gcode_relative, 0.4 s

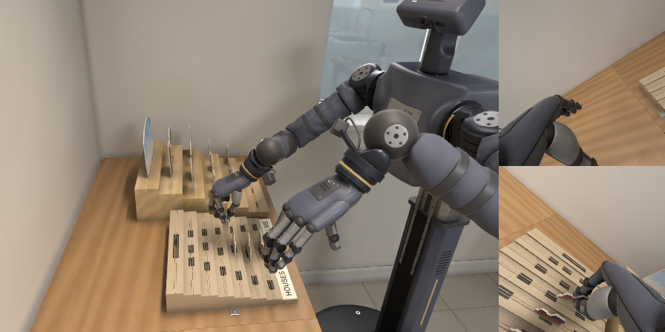R 572 -59 953, 5 -1 -100, 99 -15 5, 0, tips 13 39 125, 23 49 125, 6 54 125, -10 42 56, -22 42 51. L 557 353 1163, 0 0 -100, -100 0 0, 96, tips 15 12 123, 21 -106 124, 4 -106 125, -13 -107 122, -28 -104 102. Base. Camera 807 781 1549, -30 -84 -45, -95 31 6

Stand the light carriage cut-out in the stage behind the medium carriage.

T1 G91 G1 X14.3 Y18.3 Z-33.8 A0.3 B-0.5 C0.0 S0.0
T1 M100 (ring) 0.4 1.1 -0.8
